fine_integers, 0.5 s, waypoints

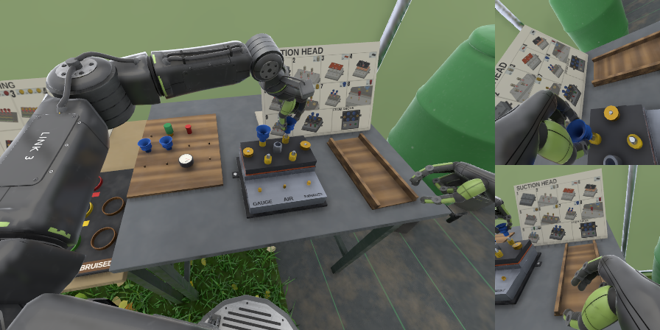R 445 -351 104, -4 72 -70, 100 8 2, 37, tips 15 21 124, 23 73 125, 7 73 125, -10 40 66, -21 39 59. L 577 -20 154, -1 1 -100, -76 65 1, 12, tips 15 -28 124, 16 -65 125, 7 -45 62, -10 -43 56, -22 -42 51. Base. Head 10 49. Camera 100 12 511, 65 12 -75, 18 -98 0
44514,-35076,10434,-16665,-18242,-7255,3685,1494,2082,12440,2333,7270,12520,663,7265,12531,-977,4018,6592,-2097,3915,5908,57717,-2016,15431,-13149,28527,215,1238,1549,-2798,12434,1556,-6548,12451,667,-4524,6240,-960,-4271,5584,-2188,-4175,5071,0,0,0,1805,8534

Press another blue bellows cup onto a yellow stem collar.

44502,-35116,10437,-16664,-18239,-7260,3709,1500,2089,12441,2331,7274,12518,661,7258,12533,-982,4009,6590,-2150,3924,5856,57716,-1980,15123,-13136,28528,165,0,1618,-3774,12215,1682,-5620,12189,669,-4441,6296,-970,-4293,5579,-2142,-4129,5096,-3,-8,-4,1800,8534
